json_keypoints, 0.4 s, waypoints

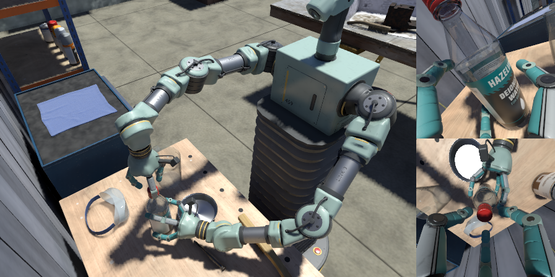R 658 -78 265, 0 0 -100, 95 32 0, 54, tips 0 -35 147, 30 18 147, -30 18 147. L 667 -70 106, 58 -82 -2, -82 -58 1, 121, tips 0 68 146, 60 -35 146, -60 -34 147. Camera 813 483 966, -41 -61 -68, -81 58 -3
{"right": {"points": [658.9, -77.8, 384.6, 623.6, -89.7, 264.8, 693.3, -65.9, 264.5], "thumb": [0.0, -34.7, 146.5], "index": [30.1, 17.7, 146.8], "middle": [-30.1, 17.7, 146.9]}, "left": {"points": [597.5, 27.9, 109.1, 608.8, -111.0, 107.1, 724.4, -29.4, 105.1], "thumb": [0.0, 68.4, 146.5], "index": [59.6, -34.7, 146.3], "middle": [-59.7, -34.4, 146.8]}}

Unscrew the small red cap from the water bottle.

{"right": {"points": [658.4, -77.4, 385.6, 622.9, -89.3, 265.7, 693.1, -65.3, 265.5], "thumb": [0.0, -34.9, 146.6], "index": [30.3, 18.0, 146.9], "middle": [-30.3, 18.0, 146.9]}, "left": {"points": [597.7, 28.0, 109.2, 621.3, -102.1, 107.0, 712.2, -38.0, 105.4], "thumb": [0.0, 49.4, 148.5], "index": [44.6, -25.7, 148.3], "middle": [-44.7, -25.4, 148.8]}}
